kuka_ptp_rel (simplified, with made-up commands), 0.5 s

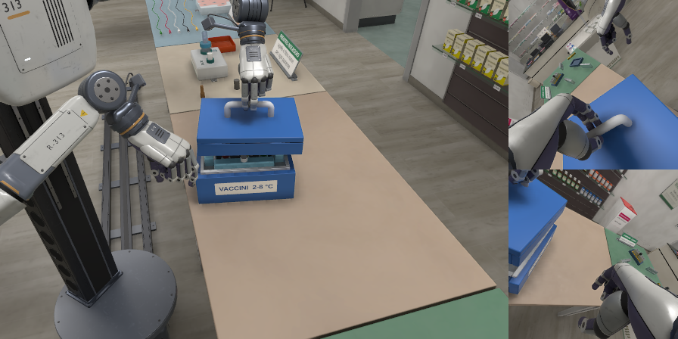R joints 48 29 -65 126 28 -93 57, 448 -29 203, -2 0 -100, 95 32 -2, 34, tips 15 13 124, 15 81 126, 7 44 74, -10 40 66, -22 39 59. L joints 98 76 -110 119 96 -42 -17, 459 255 239, 0 0 -100, -58 82 0, 11, tips 15 -33 124, 24 -58 125, 6 -60 125, -10 -42 56, -22 -42 51. Torso joints 855. Base. Camera 892 -479 728, -38 67 -64, 87 49 -1

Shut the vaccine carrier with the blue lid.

R: PTP_REL {A1 -0.03, A2 0.05, A3 0.01, A4 0.09, A5 -0.02, A6 -0.01, A7 0.02}
L: PTP_REL {A1 -4.70, A2 -1.77, A3 -1.78, A4 0.74, A5 -6.46, A6 5.21, A7 3.32}
L: GRIP(0.0)
L: SET_thumb({thumb_x 1.0, thumb_y -0.2, thumb_z 0.4})
L: SET_ring({ring_x -0.3, ring_y -1.1, ring_z -0.5})
